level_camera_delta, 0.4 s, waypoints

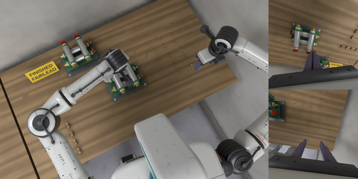R 302 949 348, 0 100 0, 89 0 46, 60. L -112 956 315, -20 97 16, -66 -1 -76, 3. Base. Camera 1128, 0 97 24, 100 1 0

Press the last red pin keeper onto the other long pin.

R500501501500500500500 L590500550501534499497 B500500500
